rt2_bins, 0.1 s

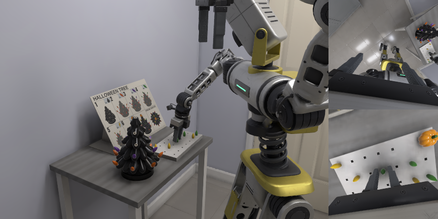R 231 -455 40, 14 -12 -98, -67 -74 0, 26. L 280 195 591, 0 0 -100, 0 -100 0, 110. Base. Camera 480 864 669, -13 -93 -34, -99 14 0

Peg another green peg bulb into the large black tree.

0 128 128 127 128 128 128 194 128 128 128 128 128 128 0 128 128 128
